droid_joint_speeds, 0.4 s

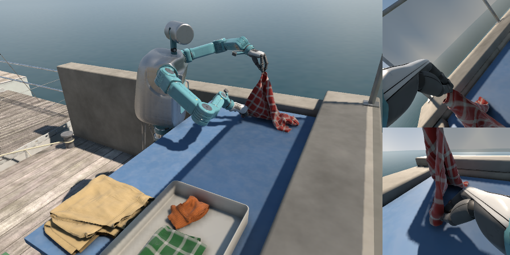R joints 71 41 -86 120 12 -64 128, 534 -58 42, 25 62 -75, 93 -38 0, 0, tips 14 41 124, 22 48 125, 4 44 123. L joints 114 22 -85 88 69 -43 36, 625 -52 322, 34 -32 -88, -64 61 -47, 0, tips 14 -43 124, 21 -49 125, 4 -46 125. Torso joints 227. Base. Camera 396 -1632 752, -11 88 -46, 99 11 -3

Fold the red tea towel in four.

[0.06, 0.10, -0.05, 0.04, 0.04, 0.07, -0.02, 1.00, 0.000, 0.000, 0.000, 0.000, 0.000, 0.000, 0.000, 0.000, 0.000, -0.01, 0.00, 0.00, 0.00, 0.00, 0.00, 0.00, 1.00, 0.000, 0.000, 0.000, 0.000, 0.000, 0.000, 0.000, 0.000, 0.000, 0.003, 0.000, 0.000, 0.000]
